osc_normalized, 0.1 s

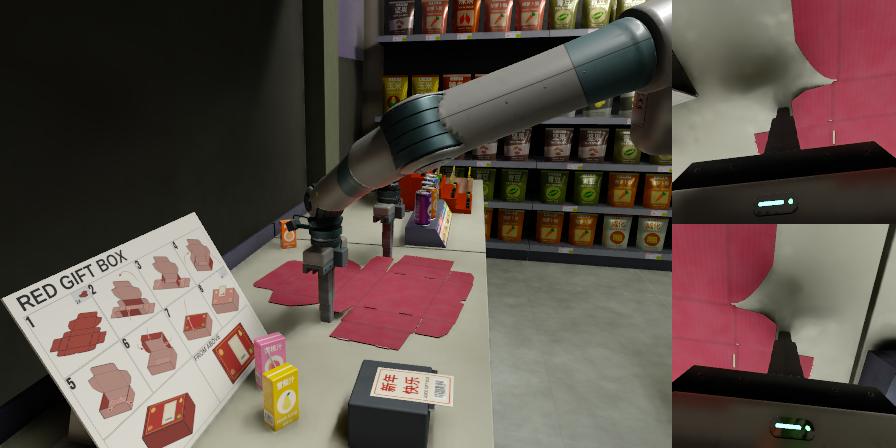R 689 -201 14, 0 0 -100, 0 -100 0, 0. L 688 217 13, 0 0 -100, 0 -100 0, 0. Base. Camera 258 1132 499, 39 -88 -27, -91 -40 -1

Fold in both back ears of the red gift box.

[0.000, 0.014, 0.000, 0.000, 0.000, 0.000, 1.00, 0.000, -0.011, -0.001, 0.000, 0.000, 0.000, 1.00, 0.000, 0.000, 0.000]
